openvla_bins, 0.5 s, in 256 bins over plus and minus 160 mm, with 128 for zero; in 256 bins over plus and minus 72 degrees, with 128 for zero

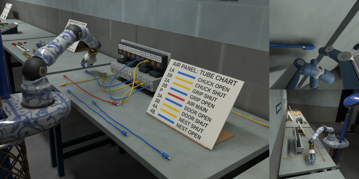R -352 -166 2012, -36 52 77, -40 -84 37, 29, tips 0 29 103, 17 10 146, -17 9 146. Base. Camera 609, 2 -93 -36

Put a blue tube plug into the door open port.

130 150 131 113 129 117 53 128 128 128 128 128 128 128 128 128 128 128 128
